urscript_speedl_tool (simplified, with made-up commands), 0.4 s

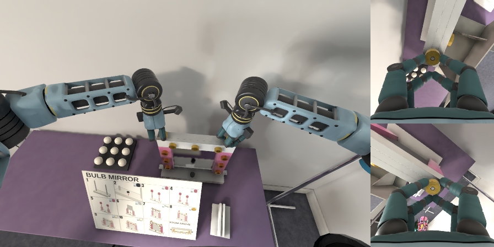R 161 486 297, -1 100 2, 89 0 46, 19, tips 19 -13 128, 19 22 132, -19 6 126, -19 -5 126. L -99 487 323, 0 100 -2, 19 -2 -98, 20, tips 18 19 130, 19 -18 130, -19 -4 126, -19 5 126. Base. Head -2 52. Camera 1546, 0 79 61, 100 0 0

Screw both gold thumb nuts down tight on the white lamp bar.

right: speedl(in_tool([0.005, -0.026, -0.002, 0.00, -0.01, 1.49]), a=5)
right: rq_move(255)
right: set_thumb([0.000, 0.005, 0.001])
right: set_index([0.000, -0.006, -0.001])
right: set_middle([0.000, -0.005, -0.001])
right: set_ring([0.000, 0.005, -0.003])
left: speedl(in_tool([0.004, 0.002, 0.000, 0.00, 0.01, 0.00]), a=5)
left: rq_move(242)
left: set_thumb([0.000, 0.000, 0.000])
left: set_index([0.003, -0.001, 0.006])
left: set_middle([0.000, 0.000, 0.000])
left: set_ring([0.000, 0.000, 0.000])
set_base([0.001, -0.001, -0.003])
set_head([0.00, 0.00])
